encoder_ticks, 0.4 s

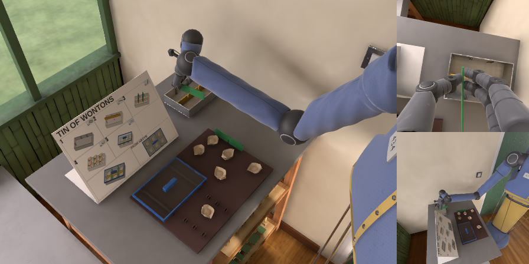R joints 19 21 15 86 63 -101 31, 739 -705 121, 22 -16 -96, -39 -92 6, 0, tips 0 -11 176, 15 9 178, -15 10 177. Torso joints 928. Base. Camera 417 464 1171, 14 -65 -74, -98 -21 0
2268,2290,2215,3025,2770,901,2403,0,0,-11,176,15,9,178,-15,10,177,928,0,0,2048

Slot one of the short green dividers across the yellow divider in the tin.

2325,2253,2294,2940,2767,988,2388,1,0,6,167,15,-5,172,-15,-3,172,928,0,0,2048
